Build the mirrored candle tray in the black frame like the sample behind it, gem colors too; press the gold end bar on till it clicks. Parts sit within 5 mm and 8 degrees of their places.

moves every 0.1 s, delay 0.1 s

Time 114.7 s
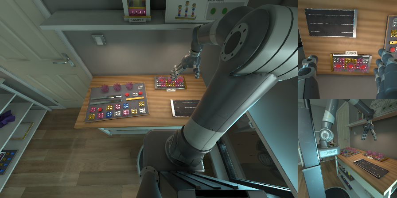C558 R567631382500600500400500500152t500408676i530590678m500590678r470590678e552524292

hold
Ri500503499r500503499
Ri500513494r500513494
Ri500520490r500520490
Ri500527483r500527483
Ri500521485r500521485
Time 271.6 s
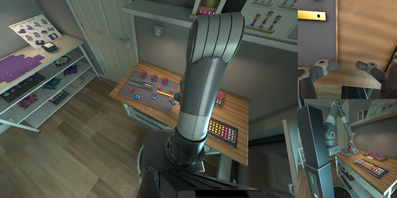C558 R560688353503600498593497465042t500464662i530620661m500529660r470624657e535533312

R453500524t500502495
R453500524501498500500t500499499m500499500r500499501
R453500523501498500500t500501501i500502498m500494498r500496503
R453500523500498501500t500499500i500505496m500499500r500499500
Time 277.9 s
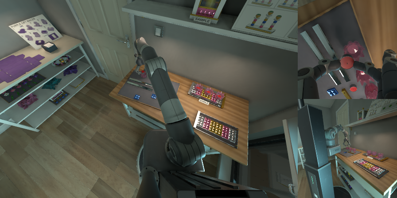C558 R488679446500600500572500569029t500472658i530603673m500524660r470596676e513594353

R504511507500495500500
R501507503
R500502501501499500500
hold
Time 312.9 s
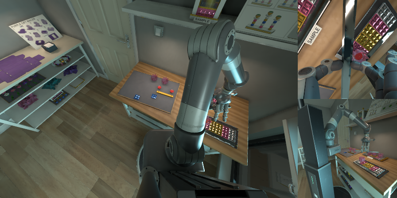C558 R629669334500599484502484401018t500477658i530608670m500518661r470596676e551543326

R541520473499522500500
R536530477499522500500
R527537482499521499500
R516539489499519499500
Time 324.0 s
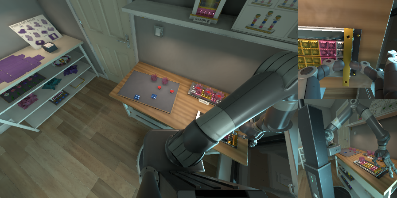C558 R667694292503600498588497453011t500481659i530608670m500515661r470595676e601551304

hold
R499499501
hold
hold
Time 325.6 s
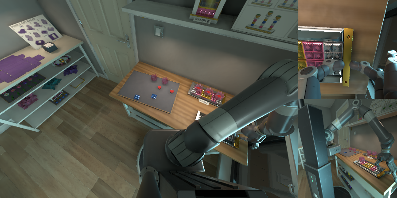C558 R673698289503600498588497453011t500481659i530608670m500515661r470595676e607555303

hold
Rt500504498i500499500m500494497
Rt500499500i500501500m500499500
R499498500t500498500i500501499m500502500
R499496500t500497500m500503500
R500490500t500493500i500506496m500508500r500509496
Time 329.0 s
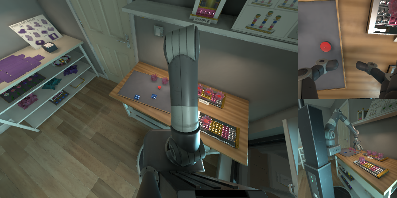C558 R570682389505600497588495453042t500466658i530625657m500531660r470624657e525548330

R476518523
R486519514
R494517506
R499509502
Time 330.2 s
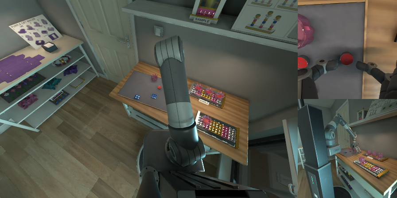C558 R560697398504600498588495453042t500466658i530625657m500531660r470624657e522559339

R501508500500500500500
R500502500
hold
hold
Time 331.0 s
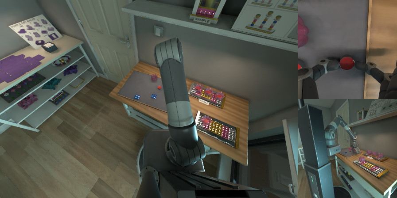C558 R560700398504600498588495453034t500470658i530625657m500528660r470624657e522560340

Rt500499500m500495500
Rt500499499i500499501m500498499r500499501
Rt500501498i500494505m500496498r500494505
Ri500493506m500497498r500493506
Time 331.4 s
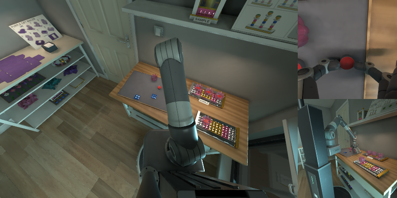C558 R560700398504600498588495453031t500470658i530623658m500525659r470623658e522560340

Rt500504499i500492506m500496499r500492506
R500499500i500492506r500492506
R500498500i500492506r500492506
R500496500i500492505m500495499r500492505
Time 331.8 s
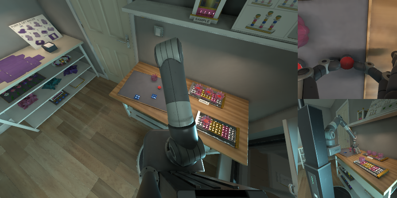C558 R560699398504600498588495453029t500472657i530613666m500525660r470613666e522560340

R500493500t500504499i500492505m500494498r500492505
R500486500500501500500i500492505r500492505
R499478502500503500500i500492505r500492505
R496471509500505501500i500492504r500492504
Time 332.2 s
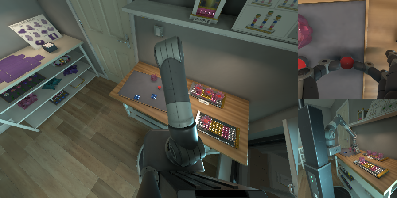C558 R560693398504600498587495451029t500472658i530603672m500524660r470603672e521556337

R491469517500507501500
R486472528501508501500i500496502r500496502
R480479535501509501500i500496502r500497501
R479487539501509501500
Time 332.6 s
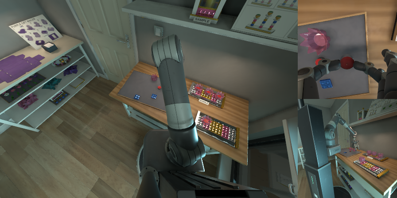C558 R554681410503600499580497441029t500472658i530597676m500524660r470597675e518557336

R479493539501508502500
R482498534501507502500
R487502526501506501500
R492507516
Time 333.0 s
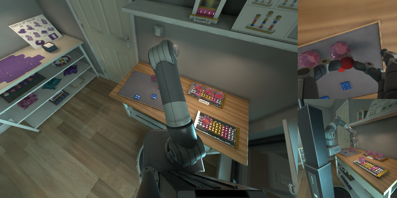C558 R545680424501600499573499432029t500472658i530595676m500524660r470595676e516566342

R497510508501502501500
R499507502
R500502500
hold
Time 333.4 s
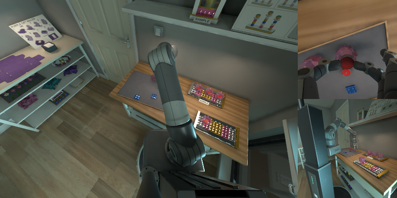C558 R544683426500600499572500431029t500472658i530595676m500524660r470595676e516568344

hold
R500507501501500500500
R500514502
R500515502
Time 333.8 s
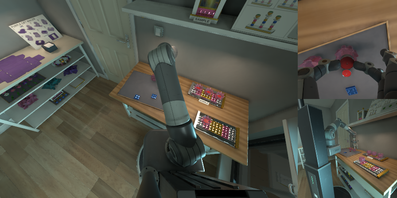C558 R544686427500600500572500431029t500472658i530595676m500524660r470595676e516570345

R500512501
R500507500
hold
hold
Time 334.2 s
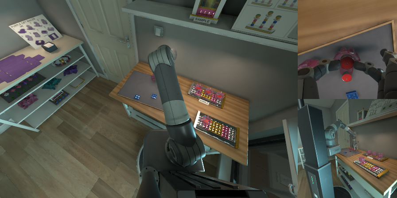C558 R544689427500600500572500431029t500472658i530595676m500524660r470595676e516572346

hold
R500499500t500502500m500497499
R500498500t500499500m500499500
Rt500498500m500502500
R500498500t500497500m500503500
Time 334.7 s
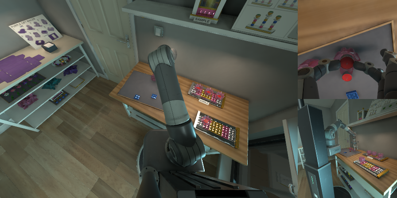C558 R544689427500600501572500431030t500471658i530595676m500524660r470595676e516571345

R500496500t500493500i500509496m500508500r500508496
R500494500t500490505i500517491m500515510r500519490
R500494499t500484515i500521487m500517517r500520488
R500494499t500481517i500518487m500514514r500517488
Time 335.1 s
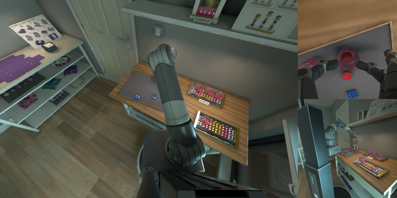C558 R544686427500600501572500431055t500461664i530610669m500540670r470611668e516570345

R500495500i500512491m500511508r500512491
R500496500i500508493r500508493
Ri500505496r500504496
R500499501r500501499
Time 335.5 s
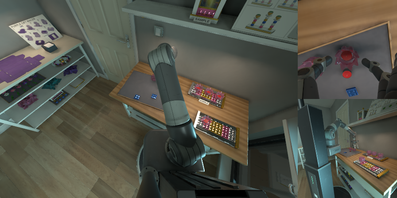C558 R544685427500600501572500431082t500445677i530623658m500550678r470621660e516569344

R500500501r500503497
R500502500r500503497
R499504500r500505496
R499506500r500503497
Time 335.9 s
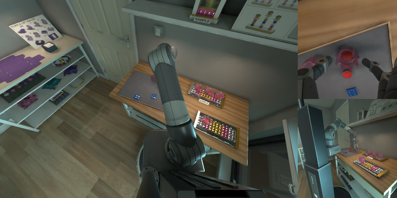C558 R544686427500600500572500431080t500447676i530625657m500551678r470620661e516570345

R500508500
R501510500r500505496
R500510500r500505496
R500510500
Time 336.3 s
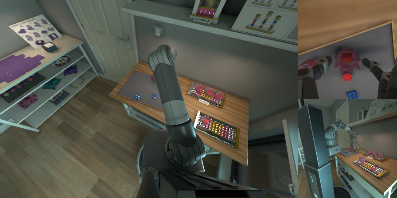C558 R544690427500600500572500431080t500447676i530625657m500551678r470622660e516572346

R500509500
R500508500
R500506500
R500503499
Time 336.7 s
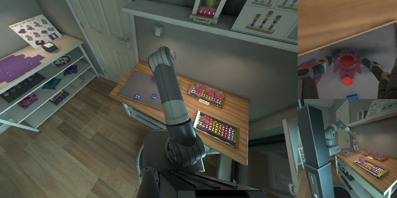C558 R544693428500600500572500431080t500447676i530625657m500551678r470624657e516574347

R500501499
R500500500
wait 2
Rt500504500m500496500
Rt500505499m500495498
Rm500495498
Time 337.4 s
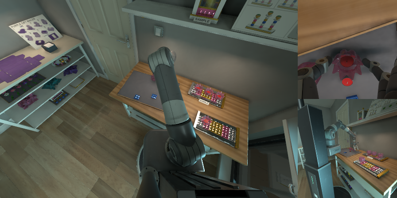C558 R544694427500600500572500431077t500448676i530625657m500549678r470624657e516574347

Rt500505496m500494493
Rt500506493m500495493
Rt500505493m500496493
Rt500504492m500496492
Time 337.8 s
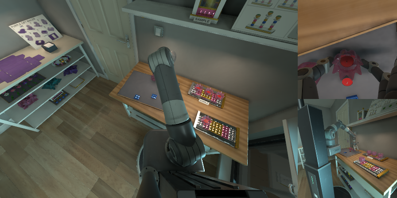C558 R544694427500600500572500431062t500455671i530625657m500541671r470624657e516574347

Rt500503498m500498500
Rt500503502i500498502m500494502r500498502
Rt500506503i500494505m500488501r500494505
R500498500t500507501i500491508m500486498r500492506
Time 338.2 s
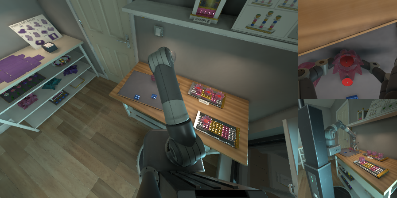C558 R544694428500600501572500431060t500457669i530624658m500540670r470624658e516574347

R500491500500501500500t500509498i500492507m500487496r500492506
R501481499500502500500i500492506r500492506
R504470495500503500500i500492506m500489496r500492505
R507463490500505500500t500509497r500492505
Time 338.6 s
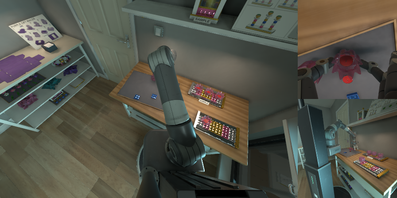C558 R545688427500600500571500429058t500457670i530611668m500539669r470613666e516569344

R514461482500507500500r500492505
R522463473500508500500i500499500r500492505
R526471466499507500500r500492505
R529479462499507500500r500492504
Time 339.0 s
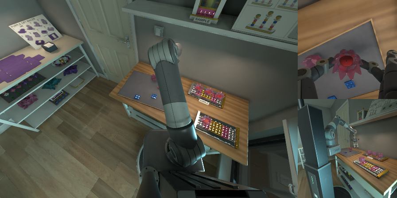C558 R552672418500600501562501422058t500457669i530607671m500539669r470603672e517555335

R531486461499508500500i500495503
R533490459499508500500t500508498i500493504
R534494458499508500500r500497501
R533497458499508500500
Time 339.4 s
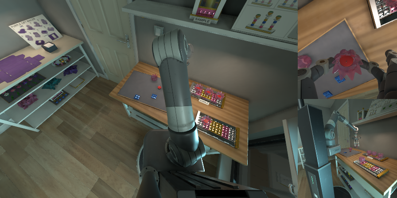C558 R566666400500600501553501415058t500458669i530602673m500539669r470597675e522545326

R532499459499507500500i500497501
R532499459499507499500
R532499459499508499500i500497501
R533499458499508500500i500496501
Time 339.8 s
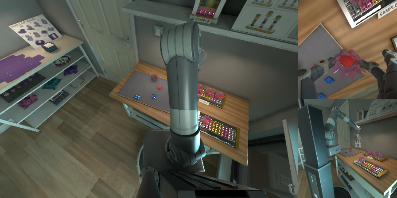C558 R580666381500600501543501410058t500458669i530598675m500539669r470594676e528539320

R533500458500508500500
R533500458500508500500
R532499458499507500500
R532499459499507499500
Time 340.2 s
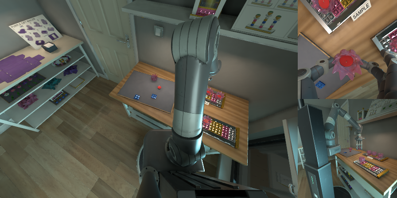C558 R595666363500600501531501405058t500458669i530594676m500539669r470594676e535534315

R532499459499508499500
R532500459499508500500
R532500458500508500500
R532500459500508500500
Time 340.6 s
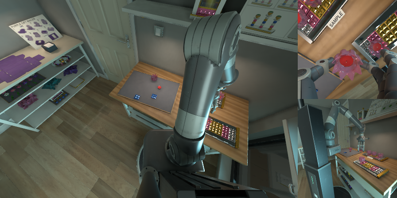C558 R610666344500600501520501402058t500458669i530594676m500539669r470594676e543532311

R532500459499508500500
R532502459499507499500
R532506459499507499500
R532511459500508500500
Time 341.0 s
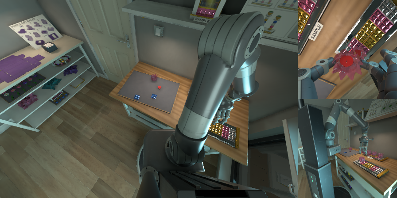C558 R624667326500600501508501400058t500458669i530594676m500539669r470594676e553533311

R530519463500508500500
R526526468499507499500
R517531477499507499500
R510533486500506499500
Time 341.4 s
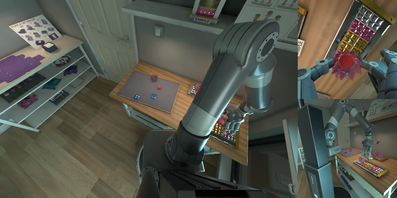C558 R637677310500600500496500400058t500458669i530595676m500539669r470594676e568539317

R505527493500504499500
R501518498
R499509500500501500500
hold
